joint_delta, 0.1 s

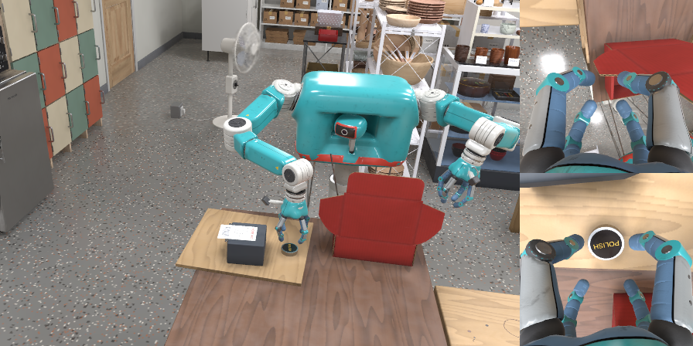R joints 73 42 -67 78 81 -88 -82, 539 -204 79, 0 -1 -100, -66 75 0, 67, tips 0 -40 123, 40 0 123, 0 41 124, -40 0 123. L joints 80 51 -51 74 -83 99 -9, 552 235 252, -1 -26 -97, 65 -73 18, 38, tips 0 26 123, 26 0 123, 0 -26 123, -26 0 123. Torso joints 413. Base. Camera 1861 -228 940, -89 -6 -45, -8 100 4

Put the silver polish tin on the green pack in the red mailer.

R475486490482479527491499t500500500i499500500m500499500r501500500 L500501500501500500500499i501500500m500499500r499500501 B500500500
